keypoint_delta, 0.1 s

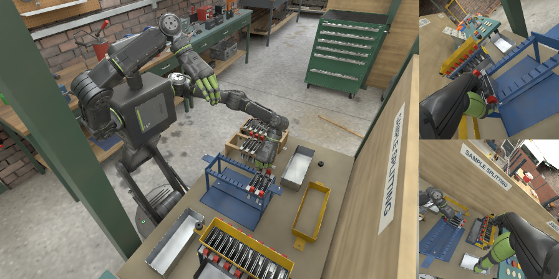R -38 400 680, 0 100 0, 77 0 -64, 96, tips 15 -12 123, 21 106 124, 4 106 125, -13 107 122, -28 104 102. L 199 822 716, 0 100 0, 57 0 82, 6, tips 15 -32 125, 16 -61 125, 7 -45 63, -10 -43 56, -22 -42 51. Base. Camera 1024, -3 67 75, 100 5 0

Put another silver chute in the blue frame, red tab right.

R500500500500500500500500500t500500500 L501474501505501509494501492t500507499i499492500m500503504r500500504l501503503 B500500500
